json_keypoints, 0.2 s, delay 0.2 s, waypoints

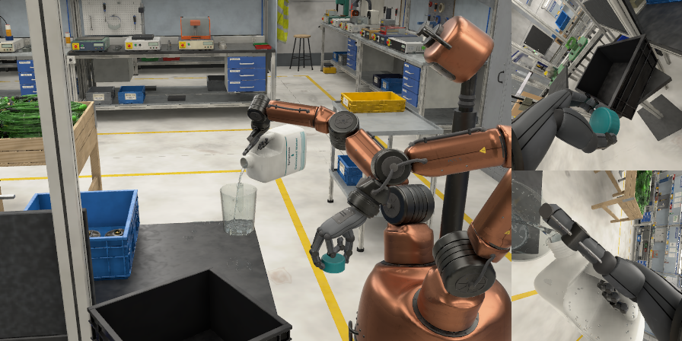R 358 -714 274, -50 -9 -86, 48 -86 -18, 15, tips 103 3 28, 17 33 59, 4 30 58, -13 28 57. L 350 258 356, -1 0 -100, -98 -18 1, 40, tips 13 -12 104, 20 -64 105, 5 -65 105, -8 -36 47. Camera 614 1250 897, -11 -94 -33, -99 11 0
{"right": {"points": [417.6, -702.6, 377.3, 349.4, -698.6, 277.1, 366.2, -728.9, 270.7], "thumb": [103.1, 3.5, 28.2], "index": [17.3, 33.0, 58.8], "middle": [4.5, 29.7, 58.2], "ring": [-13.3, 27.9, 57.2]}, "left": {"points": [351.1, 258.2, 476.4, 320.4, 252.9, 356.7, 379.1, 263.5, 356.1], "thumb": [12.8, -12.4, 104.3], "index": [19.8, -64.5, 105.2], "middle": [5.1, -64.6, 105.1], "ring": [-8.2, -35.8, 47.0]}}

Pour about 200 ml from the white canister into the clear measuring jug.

{"right": {"points": [420.5, -697.3, 383.3, 349.2, -695.3, 285.0, 367.2, -728.2, 278.6], "thumb": [103.2, 3.3, 28.2], "index": [17.4, 35.1, 60.6], "middle": [4.7, 32.4, 56.1], "ring": [-14.7, 28.2, 46.3]}, "left": {"points": [350.6, 261.0, 476.3, 327.0, 256.7, 356.6, 371.6, 264.8, 356.1], "thumb": [15.3, -45.6, 94.2], "index": [18.2, -47.0, 101.3], "middle": [5.1, -47.1, 99.9], "ring": [-8.1, -34.9, 47.8]}}
